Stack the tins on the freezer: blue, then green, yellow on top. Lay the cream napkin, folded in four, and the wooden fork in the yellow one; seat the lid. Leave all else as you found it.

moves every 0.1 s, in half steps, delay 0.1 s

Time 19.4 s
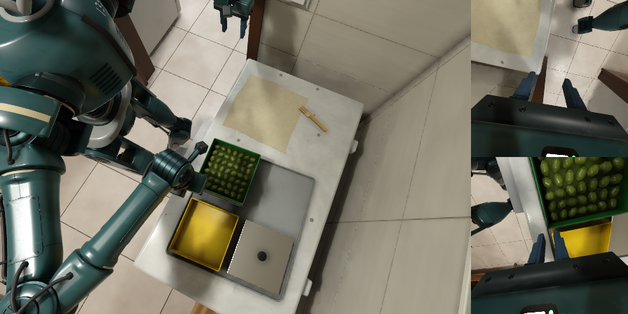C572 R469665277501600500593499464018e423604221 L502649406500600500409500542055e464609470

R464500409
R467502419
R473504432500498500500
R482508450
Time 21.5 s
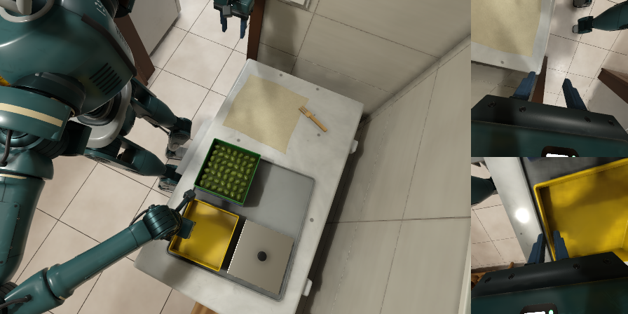C572 R460685253500600500593500462018e399606218 L502649406500600500409500542055e464609470

hold
R500498500500500500482
hold
R500500500
hold
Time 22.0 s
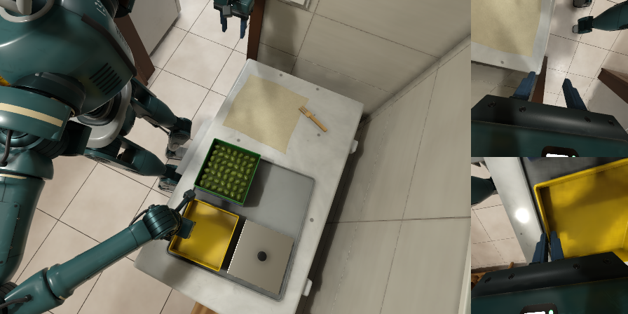C572 R460685253500600500593500462003e399606218 L502649406500600500409500542055e464609470

hold
hold
R500488500
R500468500
R501444498
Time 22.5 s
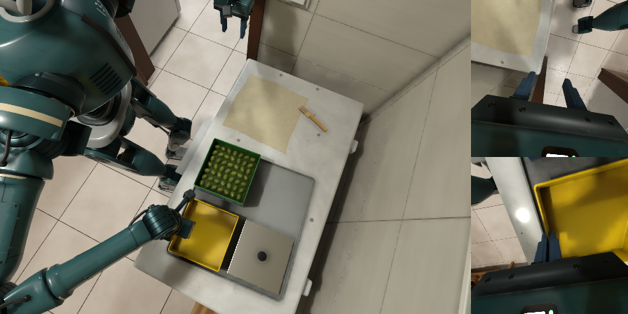C572 R460684253500600500593500462002e398606218 L502649406500600500409500542055e464609470

R503430499
R503426499
R502426501
R504428508
